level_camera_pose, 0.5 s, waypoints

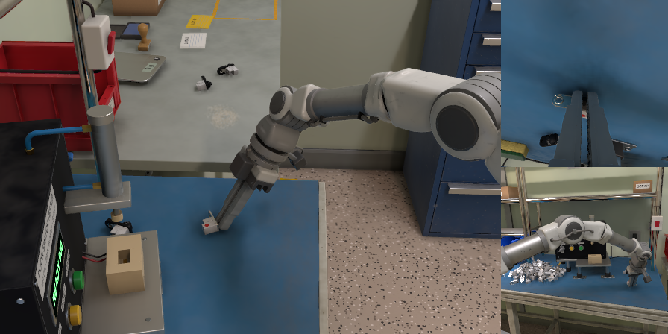R -49 664 825, -49 86 -13, 40 9 -91, 5. Camera 681, 0 55 83, 100 0 0
R488666456451586487540509409005

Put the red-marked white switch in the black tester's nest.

R492657448478598495556508417000
